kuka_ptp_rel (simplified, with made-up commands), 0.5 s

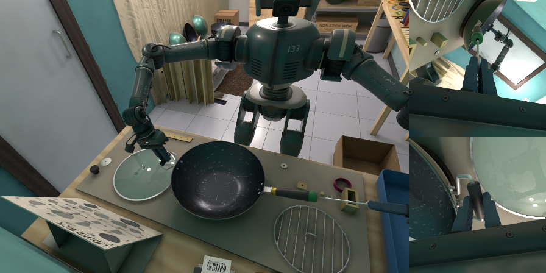R joints 102 52 -117 76 -59 69 -166, 531 -314 107, 0 34 -94, 0 -94 -34, 17. L joints 76 47 -91 29 -15 105 5, 533 357 170, -2 -96 -27, 39 -25 88, 4. Torso joints 352. Base. Camera 954 110 748, -63 -35 -69, -39 91 -10

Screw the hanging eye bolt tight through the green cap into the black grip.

R: GRIP(12.6)
L: PTP_REL {A1 -0.29, A2 1.32, A3 0.19, A4 4.09, A5 0.05, A6 -2.72, A7 0.55}
L: GRIP(0.0)
